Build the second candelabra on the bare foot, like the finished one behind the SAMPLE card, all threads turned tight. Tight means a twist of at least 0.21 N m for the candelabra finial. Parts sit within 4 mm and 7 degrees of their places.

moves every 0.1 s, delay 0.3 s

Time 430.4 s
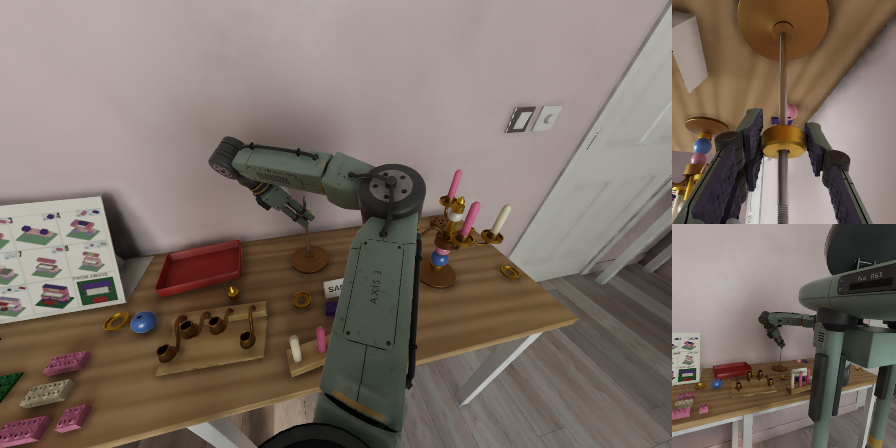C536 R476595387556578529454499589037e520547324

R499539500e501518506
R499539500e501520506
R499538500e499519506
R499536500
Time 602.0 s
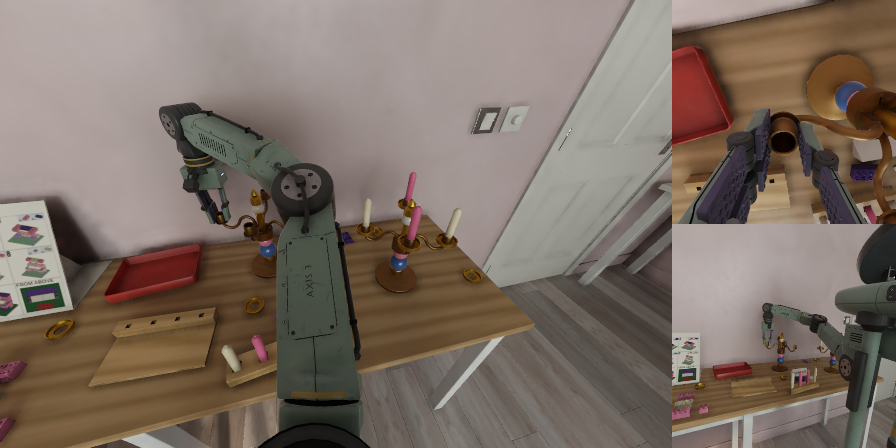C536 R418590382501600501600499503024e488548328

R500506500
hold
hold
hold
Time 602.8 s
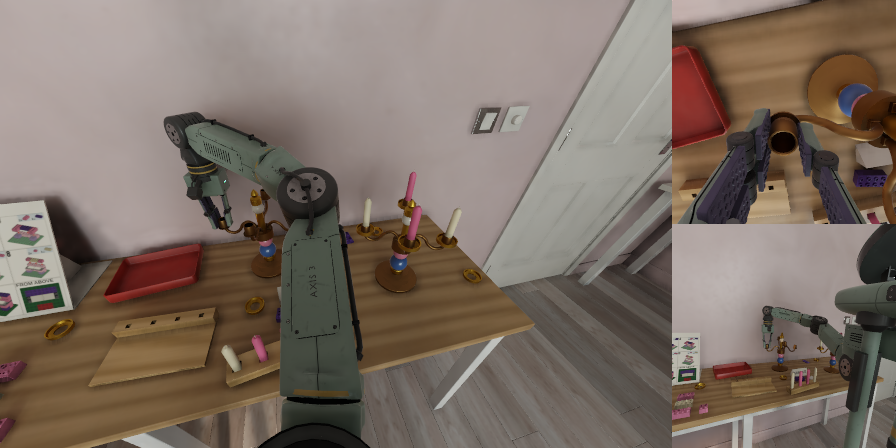C536 R419595382500600500600500503024e490550329

hold
hold
hold
hold
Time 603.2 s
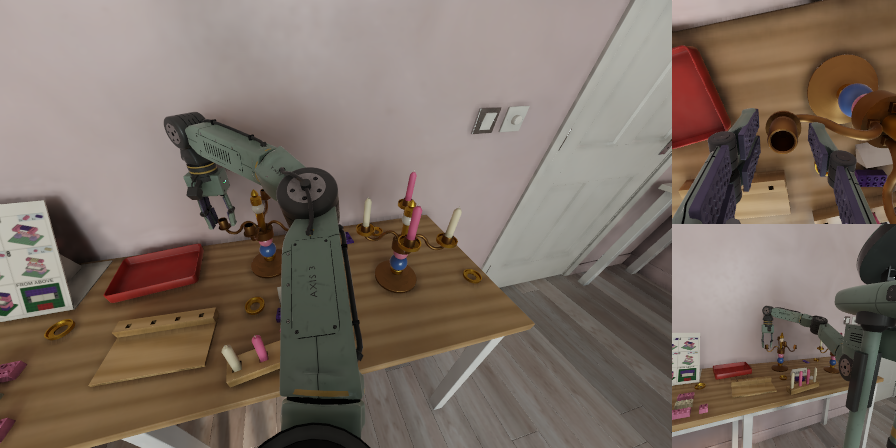C536 R419595382500600500600500503044e490550329

R500482500
R500462500500501500534e488483492
R500449499500503500500e482478488
R503447499500505500500e481479487
R517454499500507500500e497481490
R532462498500507500500e517481492
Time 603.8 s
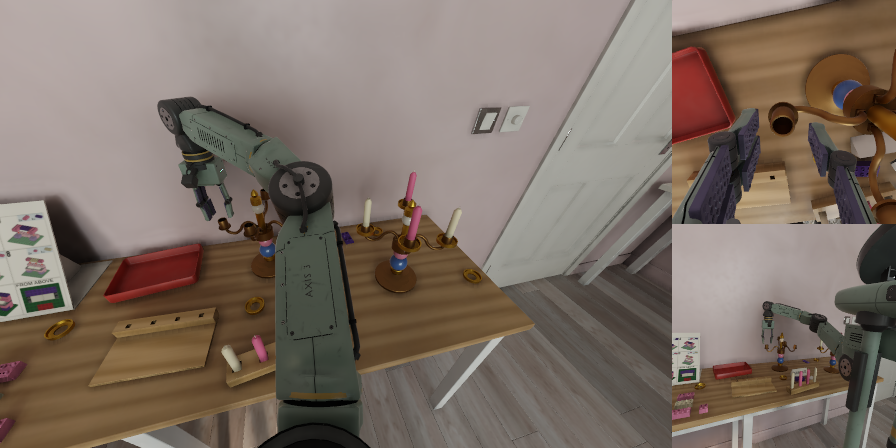C536 R419584382500600500600500502045e487547328

R545476497500507500500
R551487497500507500500
R555495497500507499500
R555499496499506499500
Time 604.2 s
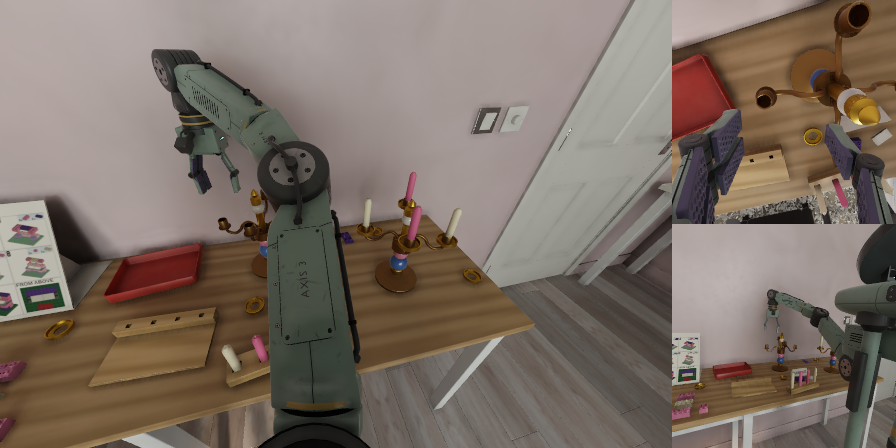C536 R428566382500600500600500493077e486538323

R556503496499507500500
R552504496499507500500
R541500497499506500500
R527493498500505500500
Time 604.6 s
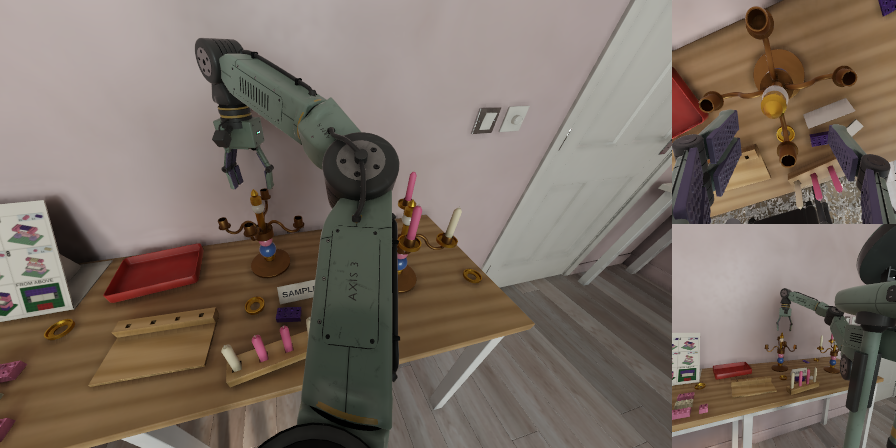C536 R451564380500600501599500483078e508535321

R526482498500505500500
R532473498499505499500
R543478497499505499500
R551491496500504500500
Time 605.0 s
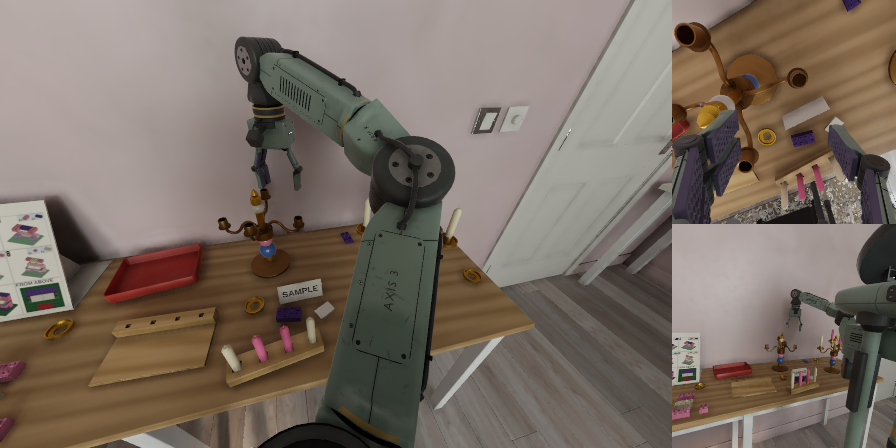C536 R467562378500600501597500474078e523535317

R555500496500504500500e535500482
R556503496500505500500e533501481
R554504496499504500500e529502482
R555504497499504500500
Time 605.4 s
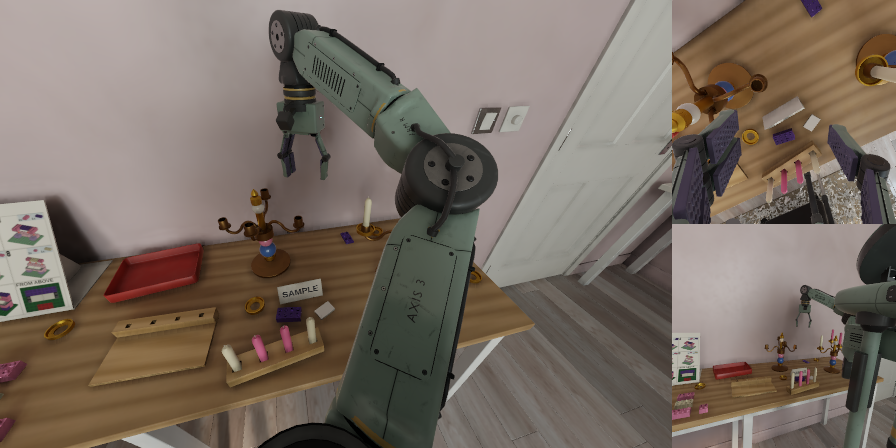C536 R489555377500600501594500467078e535533309

R555503497500504499500
R554504496500505499500e523504482
R555505496500505499500e521504482
R555504496500504500500e519505484
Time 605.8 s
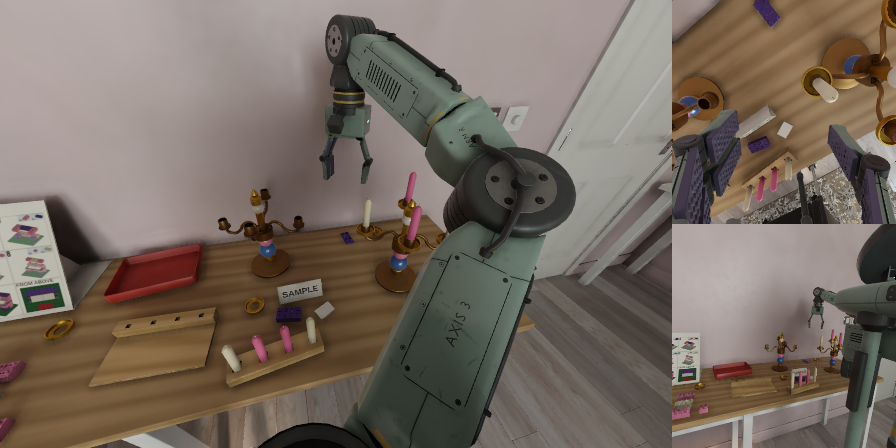C536 R509557375499600500592501462078e545534303

R556504496500504500500e517505486
R555503496500505500500e514504487
R555504496500505499500e513505488
R554504496500504499500e511506492
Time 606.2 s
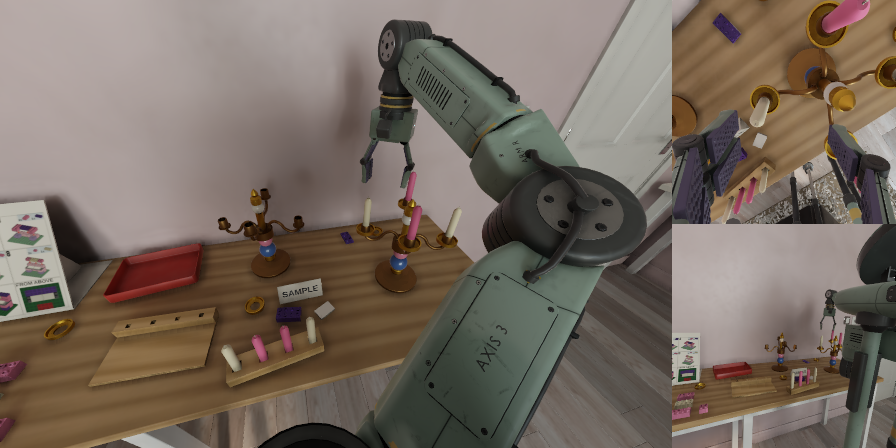C536 R533558373500600500590501456078e554536296

R554504496500504499500e508504494
R554504496500504500500e505503496
R555504496500505500500e503502499
R555504497500505499500e499501502
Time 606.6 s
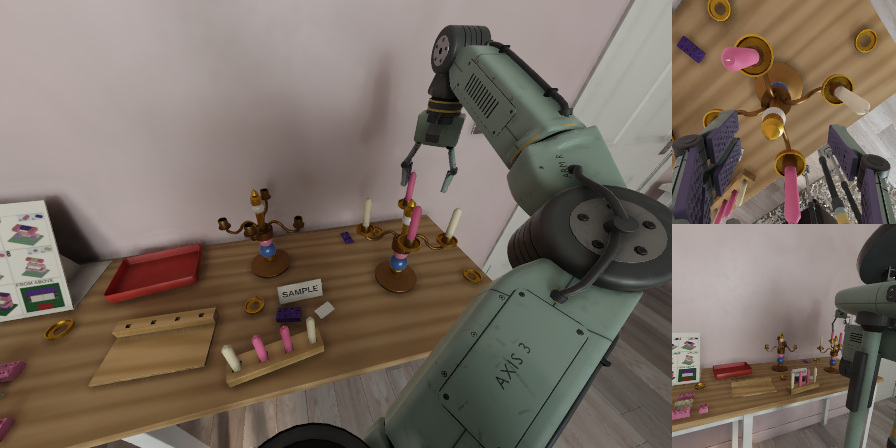C536 R556560371500600500587500450078e560539291

R554504497500504499500e496501507
R553505497500504499500e493504513
R552512497500504499500
R549520497500504499500
